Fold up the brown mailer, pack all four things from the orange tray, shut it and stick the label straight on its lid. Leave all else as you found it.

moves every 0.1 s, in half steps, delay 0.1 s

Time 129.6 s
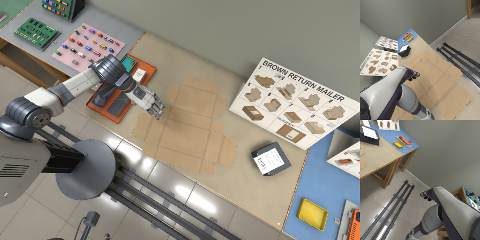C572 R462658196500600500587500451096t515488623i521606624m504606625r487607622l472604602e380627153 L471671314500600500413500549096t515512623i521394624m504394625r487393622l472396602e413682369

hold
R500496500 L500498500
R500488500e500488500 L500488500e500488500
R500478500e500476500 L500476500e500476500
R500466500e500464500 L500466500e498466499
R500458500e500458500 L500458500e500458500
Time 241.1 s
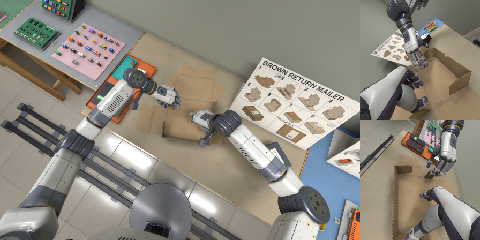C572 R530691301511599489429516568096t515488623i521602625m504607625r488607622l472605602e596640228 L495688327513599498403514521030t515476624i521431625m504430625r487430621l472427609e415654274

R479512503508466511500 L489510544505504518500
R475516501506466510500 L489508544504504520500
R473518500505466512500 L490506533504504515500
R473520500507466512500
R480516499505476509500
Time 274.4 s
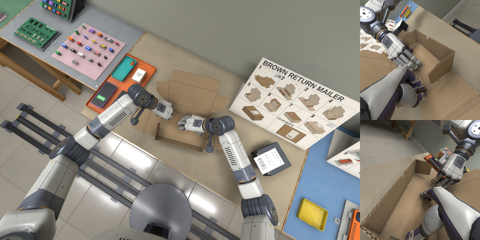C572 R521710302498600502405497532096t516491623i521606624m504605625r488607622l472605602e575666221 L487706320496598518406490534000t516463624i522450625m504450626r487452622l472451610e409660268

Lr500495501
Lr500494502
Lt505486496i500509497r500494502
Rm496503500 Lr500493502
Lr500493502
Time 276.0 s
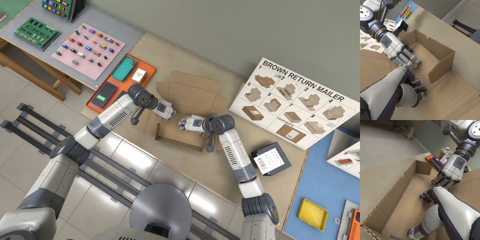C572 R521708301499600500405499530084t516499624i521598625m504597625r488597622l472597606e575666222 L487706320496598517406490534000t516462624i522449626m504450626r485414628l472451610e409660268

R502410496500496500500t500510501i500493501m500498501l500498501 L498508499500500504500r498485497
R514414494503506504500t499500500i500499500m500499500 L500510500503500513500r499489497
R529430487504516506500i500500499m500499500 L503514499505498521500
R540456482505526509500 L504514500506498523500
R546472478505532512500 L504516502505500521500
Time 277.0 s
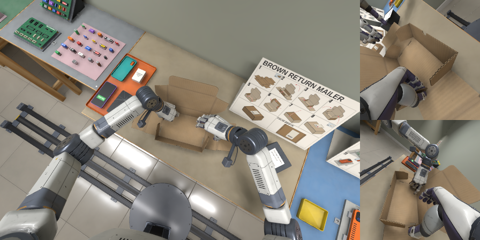C572 R537680294489599513424483562078t515500624i521594626m504593625r488594622l472595607e590662205 L488708320482596523409475532000t518463624i522448626m504450626r483397625l472451610e413658270

R553488479505534512500 Lr498496499
R562496473505536509500e517500419 Lr498494498
R574504467504534506500e517494410 Lr497493498
R585516459503530504500 Lr497493498
R592526454499526502500
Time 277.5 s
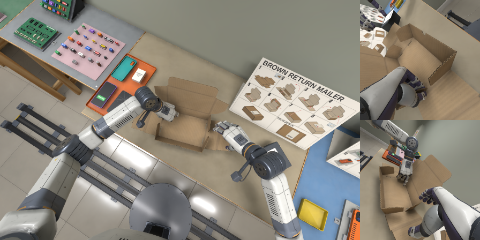C572 R553678286486597522448474582078t515500624i521593626m504593625r488594622l472595607e596661185 L488708320484596523408476532000t518463624i522448626m504450626r483396625l472451610e412659270

R595530453498524499500
R594530455500524500500e508470412
R592530454500524500500e497474416
R579526461498520499500
R546516480498512499500
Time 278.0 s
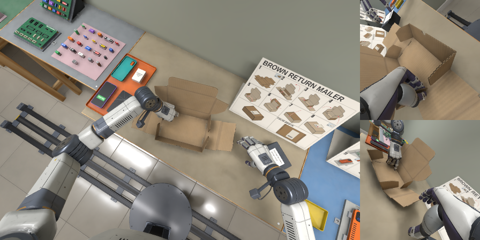C572 R577685272491596525468473591078t515500624i521593626m504593625r488594622l472595607e599653160 L488708320484596523408477532000t518463624i522448626m504450626r483396625l472451610e412659270

hold
hold
R501504507
hold
R500516504
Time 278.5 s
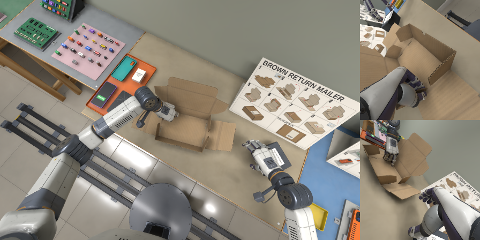C572 R580686270492596525471474592078t515500624i521593626m504593625r488594622l472595607e598652156 L488708320484596523408477532000t518463624i522448626m504450626r483396625l472451610e412659270

R495546506496500500500
R492572507492500498500
R492580507492500498500
R490572506495500497500
R485548508498496499500
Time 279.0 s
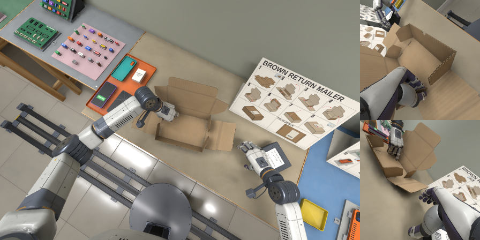C572 R578700270493598521471478593078t515500624i521593626m504593625r488594622l472595607e596656157 L488708320484596523408477532000t518463624i522448626m504450626r483396625l472451610e412659270

R479516512504490502500
R475484514509484504500
R474464516511480505500
R471456517511482505500
R467458517513486506500
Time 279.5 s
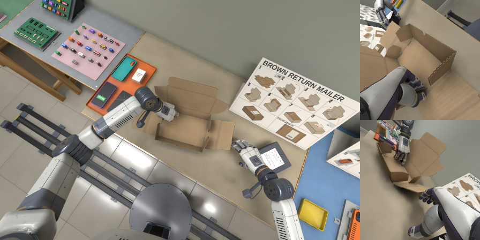C572 R571698272488596526460472587078t515500624i521593626m504593625r488594622l472595607e596656159 L488708320484596523408477532000t518463624i522448626m504450626r483396625l472451610e412659270

R456466516513496506500
R448476515513506506500e466534492
R436486513512516508500e439556488
R428492511513522506500i500500499e414570484
R426498510509522504500e397574487
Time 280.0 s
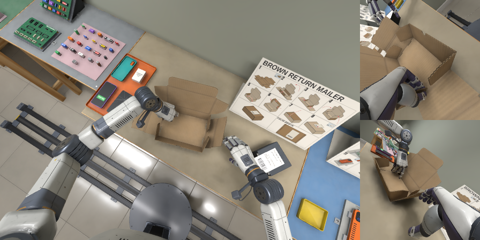C572 R557690276485591538465459584078t515500624i521593626m504593625r488594622l472595607e590662159 L488708320484596523408477532000t518463624i522448626m504450626r483396625l472451610e412659270

R428502509509522504500
R430508510510522503500i500501500
R431510508510522503500
R437512507508522502500i501501500
R441516507506520501500e383520485
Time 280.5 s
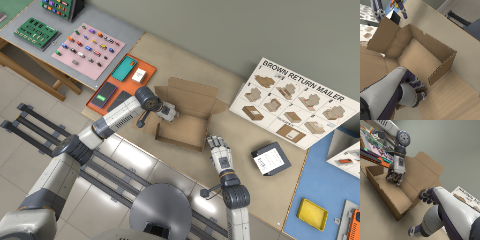C572 R539690277491587548484451585078t515500624i520593625m504593625r488594622l472595607e559679155 L488708320484596523408477532000t518463624i522448626m504450626r482395625l472451610e412659270

R448522510504516500500e417510492
R460522514500510500500e449504499
R479518512498504499500i503500501e476502504
Re497500501
hold
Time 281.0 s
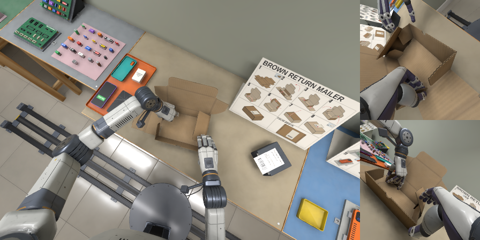C572 R529693279496585552494448585078t515500624i521594625m504593625r488594622l472595607e538682154 L488708320483596523408476532000t518463624i522448626m504450626r482395625l472451610e412659270

hold
R499510511t500509500i500491500m500490500r500492500l500492502e519502507
R501512516498494499500t500511500i500489500m500488500r500489500l500489502
R502512519496488500500t500511500i500489500m500488500r500489500l500492501
R501512521494482499500t500508500i500488500m500495500r500496500l500495500
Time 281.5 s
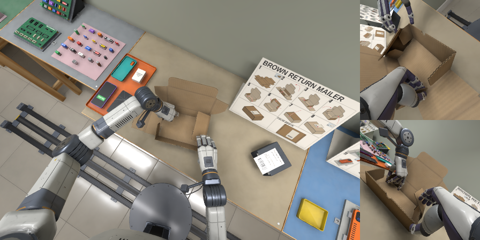C572 R529694280495585552492448585062t515509625i521589625m504583625r488585622l473585609e541682155 L488708320484596523408476532000t518463624i522448626m504450626r482394625l472451610e412659270

R500510522492478498500t500499500i501500500m500501500r500496500
R500508522490476497500t501512499i500495500m500498499
R502508519487476498500t502528495i500489499m500493498
R503508517488476496500t503538490i500481498m500490498
R502508514487476496500t502524493i500486499m500494499
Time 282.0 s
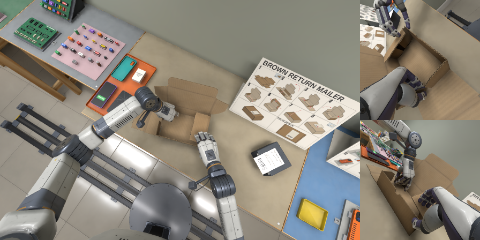C572 R528695284487589544474455585035t516528623i520579625m504576624r488580622l473582609e560681165 L488708320484596523408476532000t518463624i522448626m504450626r482395625l472451610e412659270

R502508514483476494500t501514495i500486497m500489499r500490500l500491500
R501508516479478492500t499500501i500495499m500493500r500488500l500488500
R500512518478480491500t498494502i501500500m500497501
R501518516475482488500t497492503i500506502m500499501
R500522513473484487500t497491503i500506502m500502502
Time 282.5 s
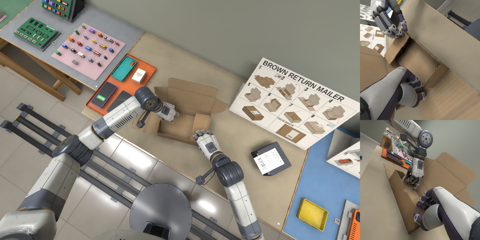C572 R528696285486595526455470584016t518536621i521567624m504566623r488569622l472570609e576676178 L488708320484596523408477532000t518463624i522448626m504450626r481394625l472451610e412659270

R500526513474492485500t498496502i500501501m500499502r500497500l500498500
R501532512474498485500t498498501r500496500l500496500
R499534511473502487500t498499500r499500500l500496500
R501532512475504488500t498499500
R502530510475504488500t499499500i500501500
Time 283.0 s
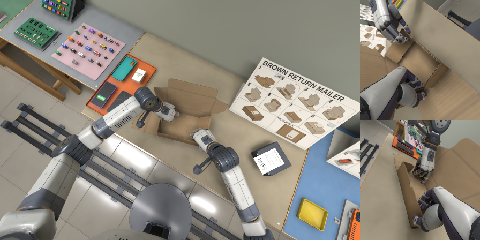C572 R527701286498600504449495586024t516528624i521570625m504565625r488567621l473566609e577675192 L488708320484596523408477532000t518463624i522448626m504450626r481394624l472451610e412659270

R504530506476500486500t499499500
R504524500484490492500m500501500l499499500
R509516491492478498500t499499500
R517510488499472502500l498499500
R520508492501472503500l498499500
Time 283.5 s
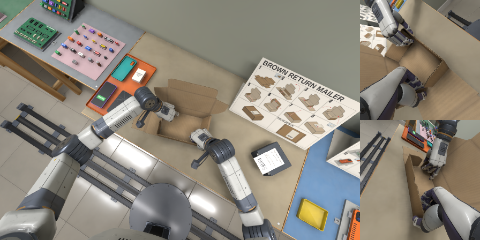C572 R528705285506599492440510580027t516526624i521571625m504565625r487568621l474568609e576674200 L488708320484596523408477532000t518463624i522448626m504450626r481394624l472451610e412659269

R515506496501482503500t500491500i500507500m500512500r501510500l499512500
Rt500490500r501511500l499509500
Rr501509500l499510499
Rr500505500l499507499
Rr500503500
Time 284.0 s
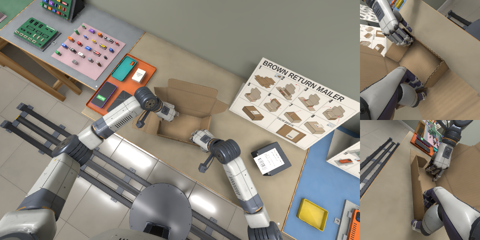C572 R530705283506600494432508573046t515517624i521577625m504577625r488579621l473580609e580672199 L488708320484596523408477532000t518463624i522448626m504450626r481394624l472451610e412659269

Rl500500501 L502504505500500500500
Rr499500500l500497500
R501502503r499499500 Lr502504501
Rr499498500l500498500
Rr500497500 L498504499
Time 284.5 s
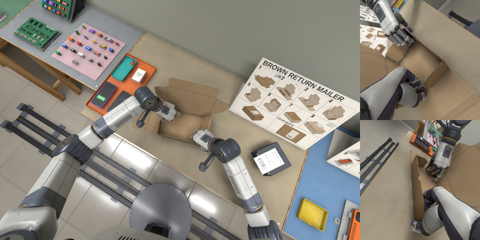C572 R530706284506600494432508573047t515516624i521578625m504577625r487582621l472581609e580672199 L488708321485596524408478532000t518463624i522448626m504450626r482393624l472451610e411659269

Rr500496500
Rr500496500 Lr501502500
Rr500496500 L497510501497500505500r502503501
Rr500496500 L496520500497500510500
Rr500496500 L494524499497498510500r501501501
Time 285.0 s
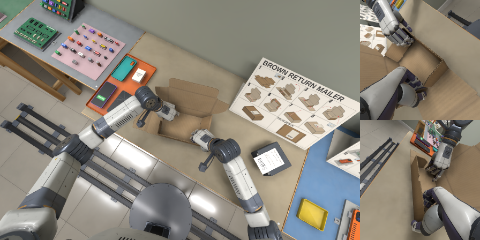C572 R530705284506600494432508573047t515516624i521578625m504577625r487580622l472580609e580672199 L488708320484596523408477532000t518463624i522448626m504449626r483395624l472451610e412659270

R501504503 L493526501497498510500
Rr500496500 Lr502501501
Lr502502501
Rr500497499 Lr502503500
Rt500502500i500498500m500498500l500498500
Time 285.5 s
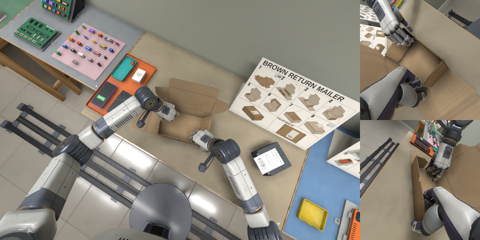C572 R530705284506600494432508573047t515516624i521578625m504577625r487578622l472580609e580672199 L488708320484596524408477532000t518463624i522448626m504449627r483395625l472451610e412659270

R513502509501488503500t500505500i500495500m500495500r500499500l500495500
R528502516504472504500l500495500
R529502523505464507500t500504500i500495500m500495500r500500501l500495500 L493524501
R520506528505462507500t500503500i500495500m500499500r500500499l499501500
R513508529504462506500t500503500i500495500m500501500r500500499l499502500
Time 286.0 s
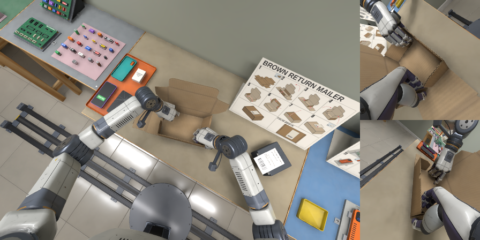C572 R534705286503600498419504558036t515521624i521571625m504573625r488578622l473575609e583669201 L488708320484596524408477532000t518463624i522448626m504449626r483395624l472451610e412659270

R509508527502462505500t500503500i500495500m500501500
R508508524500462504500i500499500r500500501
R510508521501462503500t500503501i499500500
R512508517501466503500i500501500
R511508514502472505500t500508498i500492498m500497499r500498500l500499500
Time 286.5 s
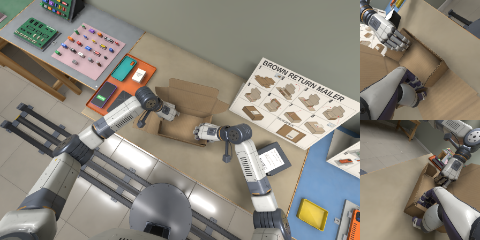C572 R536707292499600500404499527032t516525624i521570626m504574625r488578622l472577609e584665211 L488708320484596524408477532000t518463624i522448626m504449626r483395624l472451610e412659270

R511506510502480510500t502521493i499484496m500493498r500496499l500498500
R513502506501488516500t503532486i499478493m500490497r500494499
R512500504502494519500t503529487i499481493r500495499l500498500
R510500503502496519500t502527488i499477492m500493499r500496499l500498500
R505498503503498517500i499476492m500494499r500496500l500498500
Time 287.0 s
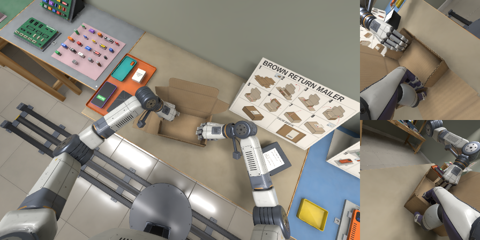C572 R538708292487599502402487513012t516538621i521565625m504565623r488572621l473575609e583664214 L488708320484596523408477532000t518463624i522448626m504449626r483396624l472451610e412659270

R503496504503500513500t502523489i499477492m500494499l500498500
R500496504501500507500t502523489m500496499r500497500l500498500
R498498504t503524488i500480492m500496499r500497500l500498500
Rt503525488i501479492r500497500l500498500
Rm501496499r500497500l500498500
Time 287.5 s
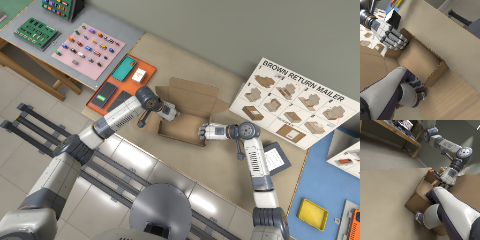C572 R539708292479598503403479512004t516540621i521559625m504559622r488566621l473572609e583665212 L488708320484596523408477532000t518463624i522448626m504449626r483396624l472451610e412659270

Rt502526487i497478491m501495499r500497499l500498500
Rt501527486i495477490m500495498r500497499l500498500
hold
Rt500528486m500494498l500498500
hold
R500498504
Ri495477489r500499500l500498500
hold
R500498504
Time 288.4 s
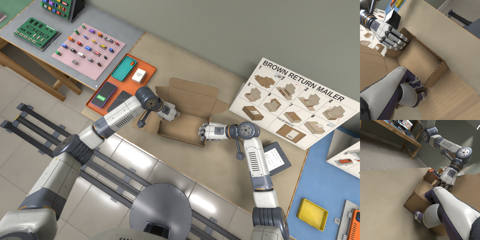C572 R538707293480598503403479513003t518540622i523558626m504557623r488562620l473567609e583665212 L488708320484596523408477532000t518463624i522448626m504449626r483396624l472451610e412659270

Rr500499500l500498500
Rt500519492i497484494m500496498l500499500
Rt500505499i499496499m500499500l500501500
Rt500499500i501502500m500502500r500502500l500503500
Rt500497500i501504500m500504500r500505500l500505500
Rt500494499i501509499m500507500r500508500l500507500
Rt499491500i499509499m500507501r500506501l500504500
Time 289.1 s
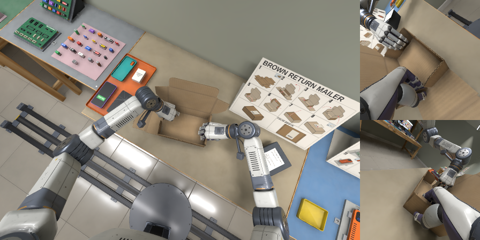C572 R538707293479598503403479512009t517536623i523560626m504559623r488563620l473568609e583665213 L488708320484596523408476532000t518463624i522448626m504449626r483395624l472451610e412659270

R501504503t498491501i499506500r500502501l499500500
Rt498495501i499502500m500503501r500500501
Rt499498501m500502501l500498500
Ri499499500
R501494503
R501470503
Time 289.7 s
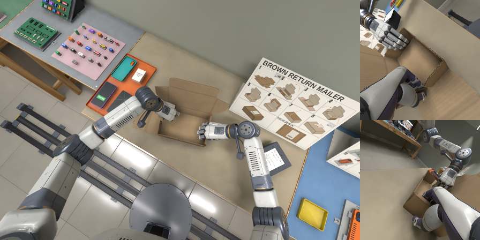C572 R538707293480598503403479512027t515526624i522568625m504567625r488568621l473570609e583665213 L488708320484596524408476532000t518463624i522448626m504449626r483395624l472451610e412659270

R501446503
R502434505
R504440506498502495500
R513460511497502483500
R519478516495502473500
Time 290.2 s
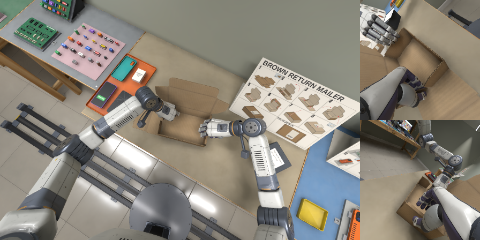C572 R539694293481598503403481513027t515526624i521568625m504568625r488568621l473570609e586662214 L488708320484596524408476532000t518463624i522448626m504449626r483395624l472451610e412659270

R519498516495502473500
R513510513496502480500
R507518508498502490500
R504520506
R501518503498500499500
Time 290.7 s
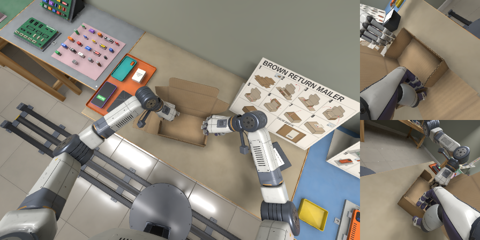C572 R543692295500600500401500515027t515526624i521568625m504567625r488568621l473570609e588658218 L488708320484596523408476532000t518463624i522448626m504449626r483395624l472451610e412659270

R501522503
R503526504m500502501
R504530502m500503502
Ri500502501
R505524503m500504503
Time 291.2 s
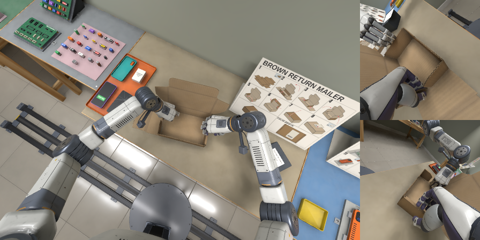C572 R542693295499600501401499515025t515526624i521566625m504565624r488568621l473570609e587658219 L488708320484596524408476532000t517463624i522448626m504449626r482395624l472451610e412659270

R505512503i500503501m500505503
R505498503m500506503
R504486502i500503501m499506503
R501478503i500501500
R500484504i500499500m500499500
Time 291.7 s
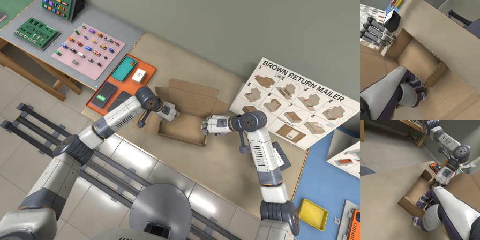C572 R543692295500600500401500515029t515526624i521569626m504570626r488568621l473570609e588658219 L488708320484596524408477532000t518463624i522448626m504449626r483396624l472451610e412659270

Rm500497498
hold
R501502503m500498499
R498502504t500491500i500508500m500508500r500509500l500509500 L493522501t501492497i499505498m500502499r500500501
R492504507500502500500t500487500i500512500m500512500r500513500l500510500 L493520501t500498500i500501500m500501500r500500501
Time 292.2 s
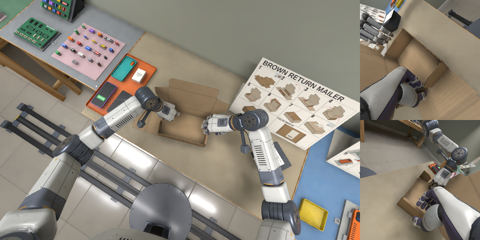C572 R543689295500600500401500515028t515526624i521568626m504568625r488568621l473571609e588657219 L488708320484596524408477532000t518463624i522448626m504449626r483395624l472451610e412659270

R487506509500504500500l500509500 L494516499t500502500i500499500m500498500r500500499l500498500
R484504510500506500500r500505500l500505500 L496512500t500503500i500496500m500496500r500500499l500496500
R486504511500506500500 L496506500t500506499i500491499m500491499r502501500l500493500
R485504508500506500500 L496504500t499516500i500483500m500483499r503500500l499480501
R486504506500506500500 L497502501t498511500i500486500m500485499r506500499l500484500
